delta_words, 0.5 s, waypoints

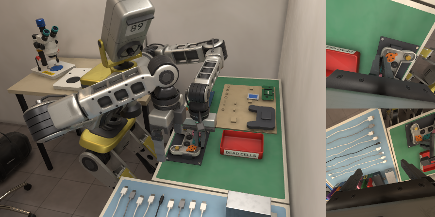R -26 490 588, 0 100 0, 39 0 92, 110. L 72 678 798, 0 100 0, -96 0 28, 9. Base. Camera 738, -5 54 84, 100 9 0

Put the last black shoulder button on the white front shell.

R right 0 L left 1 down 4 tipaway 0 close 1
